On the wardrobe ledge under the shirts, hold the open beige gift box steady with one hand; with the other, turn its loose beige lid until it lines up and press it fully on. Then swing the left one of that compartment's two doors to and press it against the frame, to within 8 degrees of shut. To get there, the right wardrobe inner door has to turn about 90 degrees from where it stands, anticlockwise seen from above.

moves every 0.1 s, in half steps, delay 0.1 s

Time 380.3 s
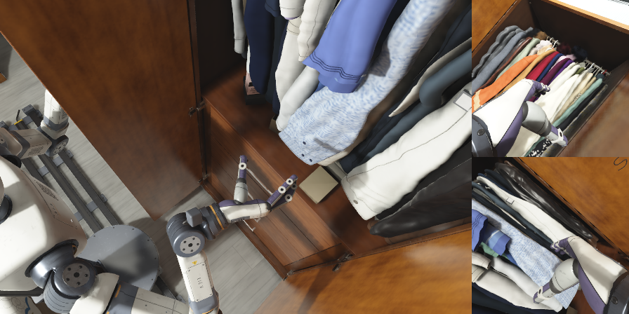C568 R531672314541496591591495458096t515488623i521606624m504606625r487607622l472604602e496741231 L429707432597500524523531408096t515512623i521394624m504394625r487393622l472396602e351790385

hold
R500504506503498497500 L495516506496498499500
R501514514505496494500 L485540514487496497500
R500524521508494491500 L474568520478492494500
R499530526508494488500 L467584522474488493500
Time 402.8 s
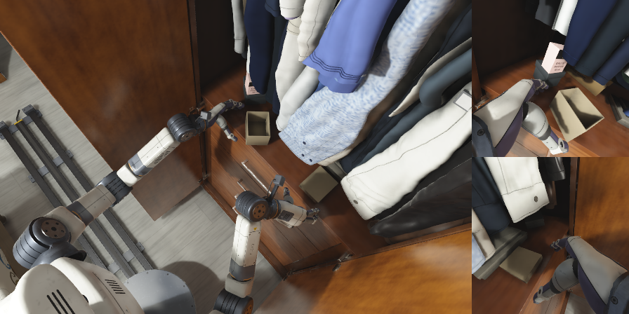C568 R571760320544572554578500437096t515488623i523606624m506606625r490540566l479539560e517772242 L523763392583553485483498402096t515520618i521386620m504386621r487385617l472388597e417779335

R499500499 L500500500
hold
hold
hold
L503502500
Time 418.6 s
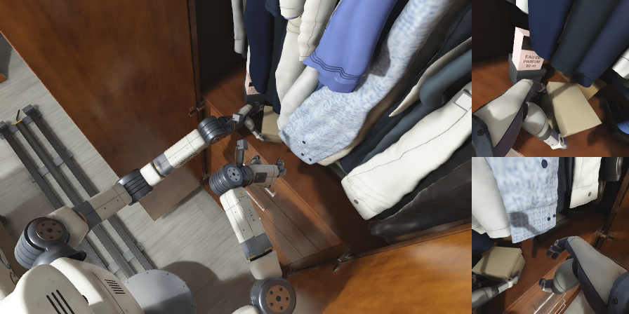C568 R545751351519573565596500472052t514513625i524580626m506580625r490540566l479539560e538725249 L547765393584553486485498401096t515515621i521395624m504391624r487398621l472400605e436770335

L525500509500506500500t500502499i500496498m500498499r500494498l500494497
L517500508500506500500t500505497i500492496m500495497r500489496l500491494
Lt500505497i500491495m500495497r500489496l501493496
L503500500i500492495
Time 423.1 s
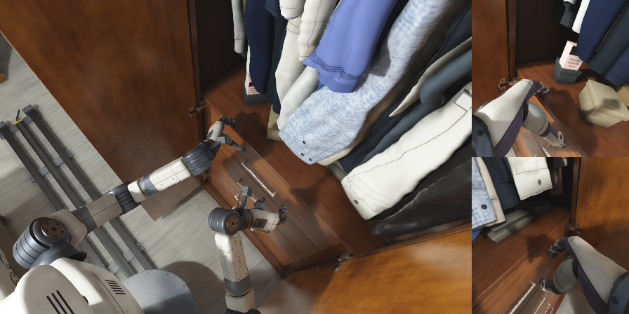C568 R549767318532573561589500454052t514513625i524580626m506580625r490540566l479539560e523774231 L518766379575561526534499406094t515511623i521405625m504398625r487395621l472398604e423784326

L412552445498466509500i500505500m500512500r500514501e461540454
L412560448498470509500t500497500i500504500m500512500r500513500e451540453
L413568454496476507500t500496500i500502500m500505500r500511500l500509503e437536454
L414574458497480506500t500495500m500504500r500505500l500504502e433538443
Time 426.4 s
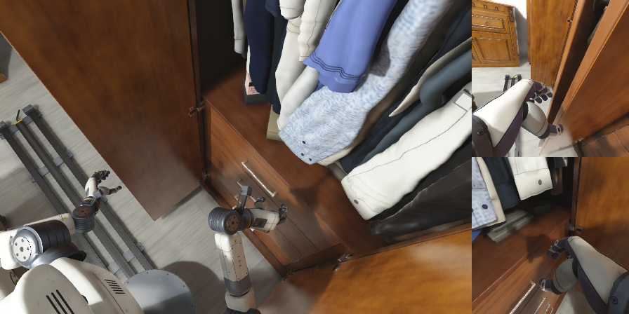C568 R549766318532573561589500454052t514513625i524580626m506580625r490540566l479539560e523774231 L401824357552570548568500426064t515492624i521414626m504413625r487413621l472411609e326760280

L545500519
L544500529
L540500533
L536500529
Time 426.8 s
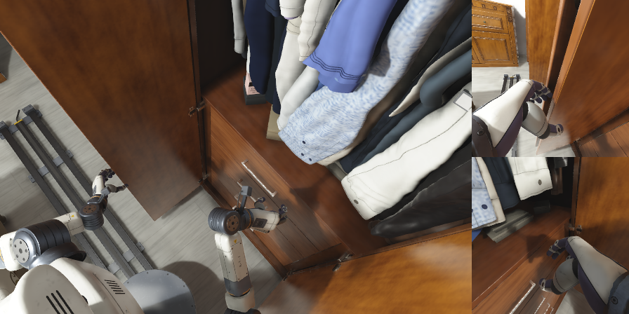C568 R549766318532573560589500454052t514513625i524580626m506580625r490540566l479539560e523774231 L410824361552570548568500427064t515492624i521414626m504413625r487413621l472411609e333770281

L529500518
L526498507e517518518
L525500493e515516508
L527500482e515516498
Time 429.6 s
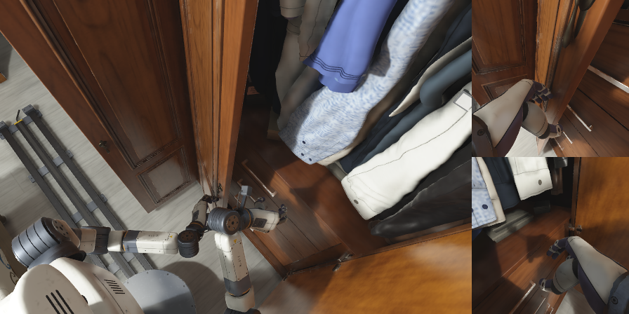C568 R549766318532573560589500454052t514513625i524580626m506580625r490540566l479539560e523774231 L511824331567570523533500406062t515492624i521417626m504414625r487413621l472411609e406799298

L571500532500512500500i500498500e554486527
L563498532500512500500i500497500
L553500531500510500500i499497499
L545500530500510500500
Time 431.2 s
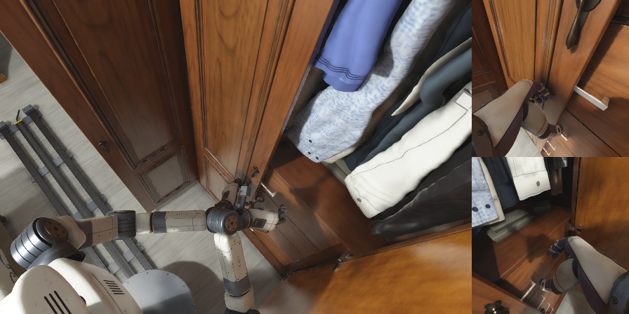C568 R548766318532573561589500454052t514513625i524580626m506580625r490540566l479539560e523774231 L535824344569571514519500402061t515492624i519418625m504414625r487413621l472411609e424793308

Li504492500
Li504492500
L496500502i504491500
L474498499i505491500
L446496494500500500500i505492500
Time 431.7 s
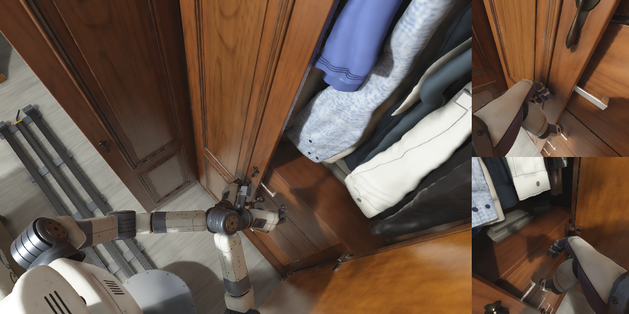C568 R549766318532573561589500454052t514513625i524580626m506580625r490540566l479539560e523774231 L534824344570571513519500402063t515492624i521415625m504414625r487413621l472411609e422793308

L420494490499496501500i503495500e427516504
L406490485499492501500i498503500e420512509
L400486483500490503500i497505500e417510506
L404486484500488503500i497505500e422510494
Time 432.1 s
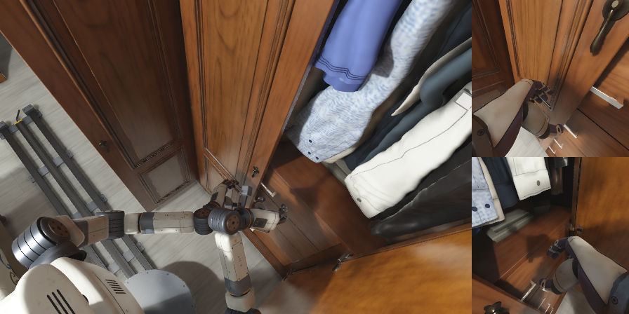C568 R549766318532573561589500454052t514513625i524580626m506580625r490540566l479539560e523774231 L519822342569571515522500402065t515492624i523410625m504414625r487413621l472411609e407796309

L411486485500488503500e429508490
L424486488500490503500
L437488489499490501500
L454490494
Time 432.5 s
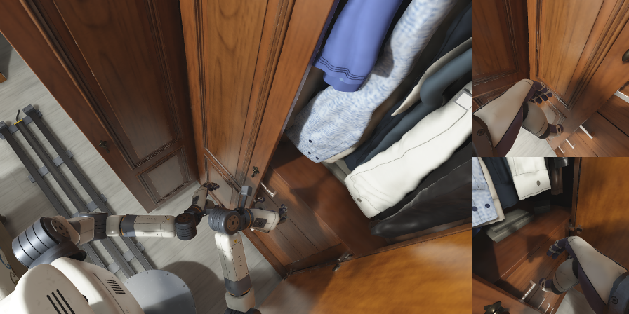C568 R549766318532573561589500454052t514513625i524580626m506580625r490540566l479539560e523774231 L503820340566573520529500404064t515492624i521413625m504414625r487413621l472411609e395797307

L479496497499496501500
hold
hold
L500500500
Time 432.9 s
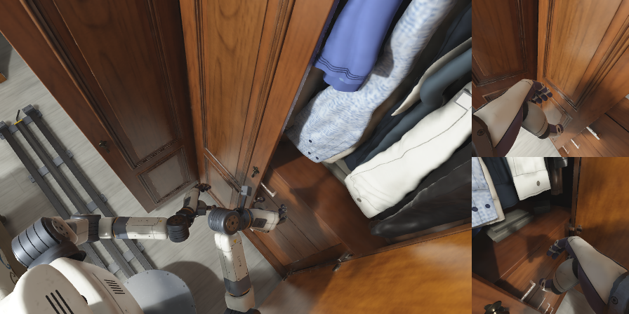C568 R549766318532573561589500454052t514513625i524580626m506580625r490540566l479539560e523774231 L498819339565573521531500405064t515492624i521413625m504414625r487413621l472411609e393797306

hold
hold
L500500500
hold
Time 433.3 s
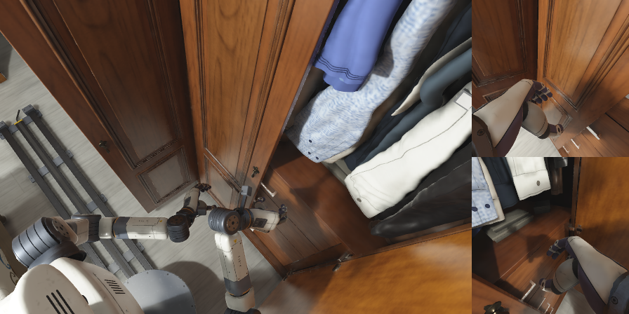C568 R549766318532573561589500454052t514513625i524580626m506580625r490540566l479539560e523774231 L498819339565573521531500405064t515492624i521413625m504414625r487413621l472411609e393797306

hold
hold
hold
hold
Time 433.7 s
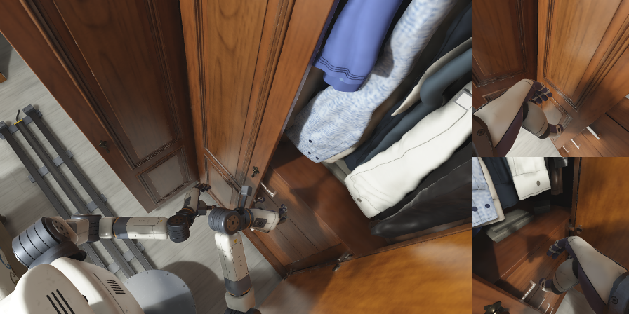C568 R549766319532573561589500454052t514513625i524580626m506580625r490540566l479539560e523774231 L498819339565573521531500405064t515492624i521413625m504414625r487413621l472411609e393797306

hold
hold
hold
hold
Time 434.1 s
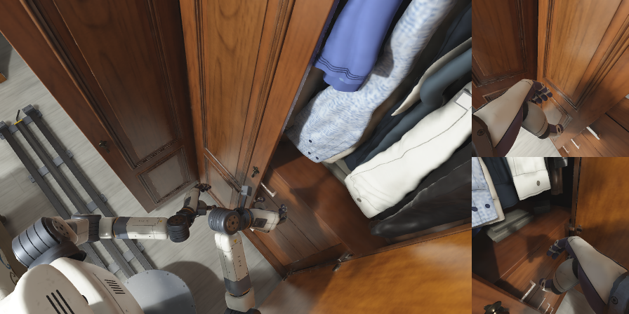C568 R549766318532573561589500454052t514513625i524580626m506580625r490540566l479539560e523774231 L498819339565573521531500405064t515492624i521413625m504414625r487413621l472411609e393797306

done
